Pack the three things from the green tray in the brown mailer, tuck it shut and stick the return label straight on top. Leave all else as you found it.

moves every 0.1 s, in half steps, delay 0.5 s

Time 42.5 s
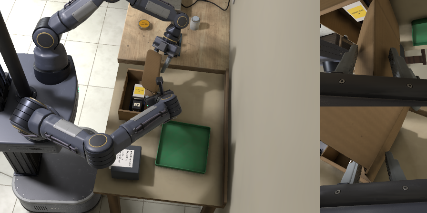C557 R508846483473570566591496542037e465795393 L511846518462571441582496442040e463769556

R498498501
L498498499
hold
hold
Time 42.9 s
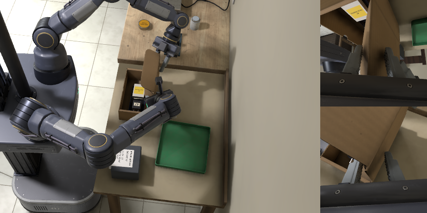C557 R508847483474571566591495542037e465795393 L511846518462571441582496442037e463769556

hold
hold
R499498502
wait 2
R497498503
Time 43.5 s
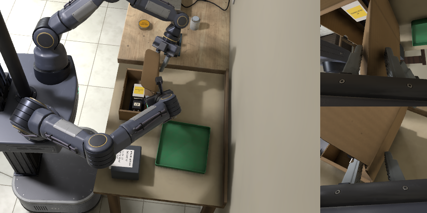C557 R508847483474571566591495542037e465795393 L511846518462571441582496442037e463769556

hold
hold
hold
R482502503496500476500 L482504501498500476500
R466508505494500452500e459460461 L466508503496500452500
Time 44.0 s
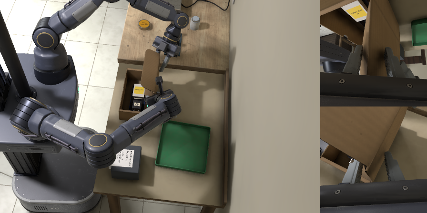C557 R508847483474571565591495542037e465795393 L511846518462571441582496442037e463769556

R453512504494500439500e447450456 L453512504494500437500
R459518502494500437500 L455516503493500436500
R464526503493500436500 L462524504493500436500
R466528503493500436500 L464528505494500437500
